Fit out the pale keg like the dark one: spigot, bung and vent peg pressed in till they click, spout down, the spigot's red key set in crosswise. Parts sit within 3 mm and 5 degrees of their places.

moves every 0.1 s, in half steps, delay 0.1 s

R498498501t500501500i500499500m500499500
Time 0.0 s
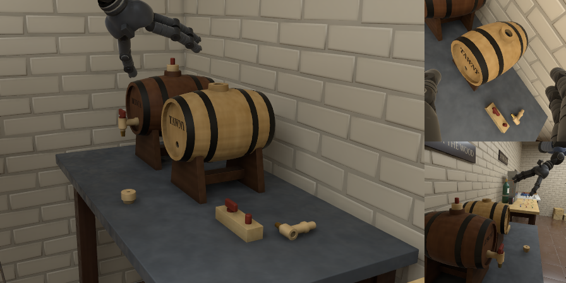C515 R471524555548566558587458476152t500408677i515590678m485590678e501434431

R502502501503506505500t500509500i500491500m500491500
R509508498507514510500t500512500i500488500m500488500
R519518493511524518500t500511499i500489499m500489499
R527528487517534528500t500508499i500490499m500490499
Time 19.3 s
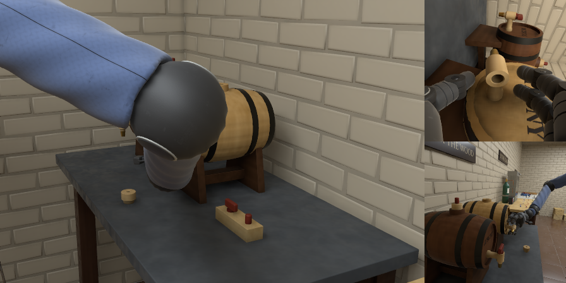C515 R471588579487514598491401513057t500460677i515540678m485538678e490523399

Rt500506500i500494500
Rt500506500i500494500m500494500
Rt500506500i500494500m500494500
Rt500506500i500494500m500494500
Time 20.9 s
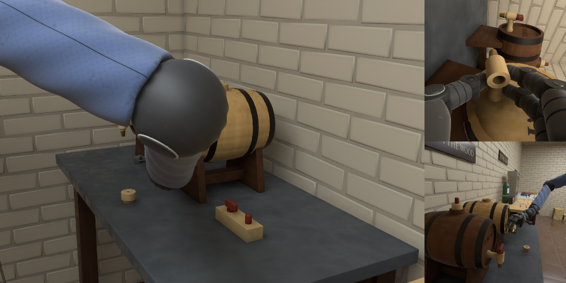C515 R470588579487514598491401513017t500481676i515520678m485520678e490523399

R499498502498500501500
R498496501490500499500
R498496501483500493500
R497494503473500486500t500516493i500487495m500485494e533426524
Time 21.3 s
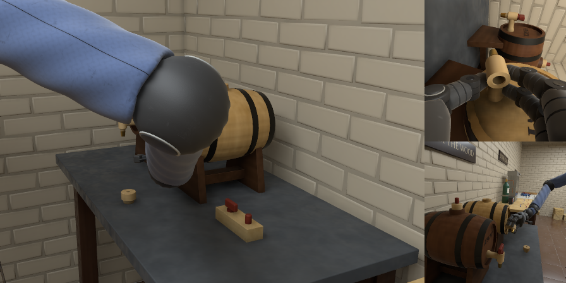C515 R470588579487518598491402517017t500481676i515520678m485520678e491521400

R494492505462500481500
R494490505453500476500t500518492i500485494m500483493
R494492505448500472500t500521491i500483494m500482493e544364579
R494490507446500472500t500522490i500482493m500481492e539350609
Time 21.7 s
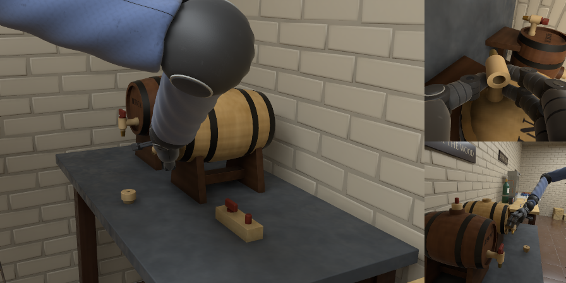C515 R470588579492544590478411541017t500481676i515520678m485520678e499501407

R492490506446500472500e526348634
R492492506447500474500m500481493
R494492507449500475500
R494494507453500476500
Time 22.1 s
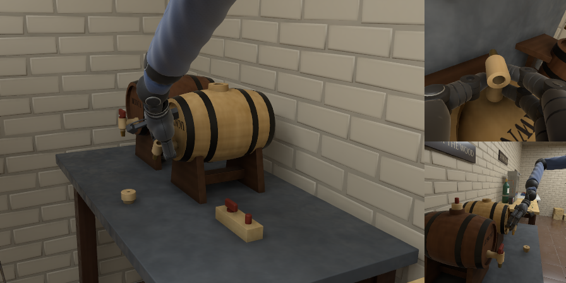C515 R470587579505575566462440570016t500481676i515520678m485520678e505471433

R494494507454500478500e468404661
R494496507460500480500e459416649
R494496507467502484500e461446620
R493498504474502488500e469470587
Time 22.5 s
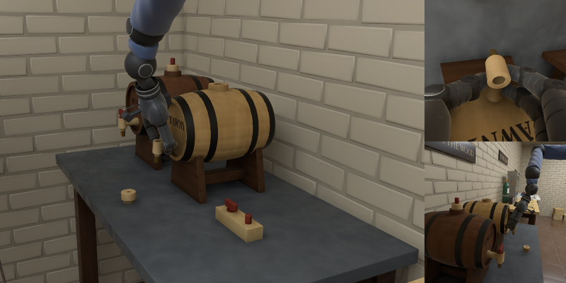C515 R470587579519590540454472584016t500481676i515520678m485520678e499450465

R495496503482500491500
hold
Rt500518493i500485495m500483494
Rt500515494i500487496m500486495
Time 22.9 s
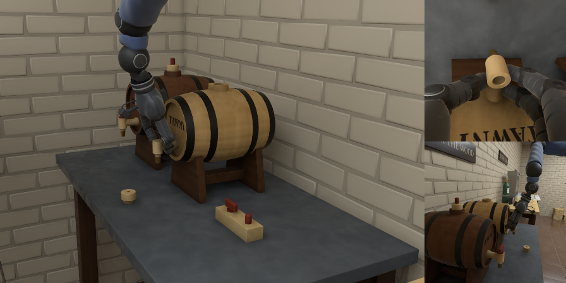C515 R470586579525593529453486587016t500481676i515520678m485520678e494445478

Ri500488496
hold
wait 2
R496500499
hold
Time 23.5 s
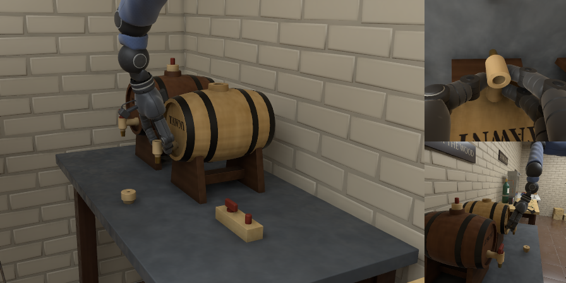C515 R470586580525593528453486587017t500481676i515520678m485520678e494445478

R498498499498500499500
hold
R498498501
R498498501502500501500t500519492i500484494m500482494
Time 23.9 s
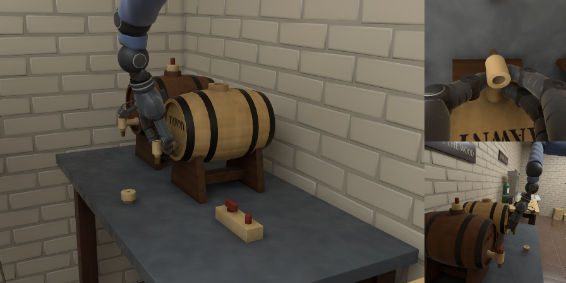C515 R470586579525593528453487587017t500481676i515520678m485520678e493445479

R498498499504500501500t500523490i500481492m500479492
R500498500504502501500t500524489
R504498501i500481492
R507498504
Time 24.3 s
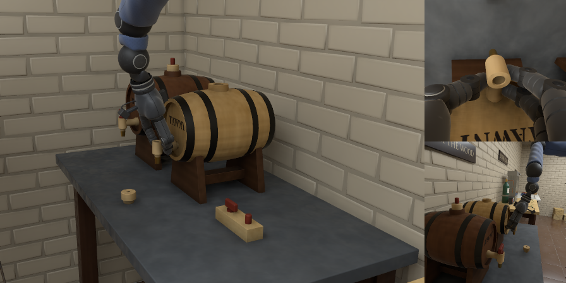C515 R470586579525592529453485587016t500481676i515519678m485520678e494446477

R508498507t500524489i500480492m500478491
R507498506t500528486i500477490m500475489
R509498505500500500500t500529485i500476489m500474488
R512498508t500532483i500473488m500471487
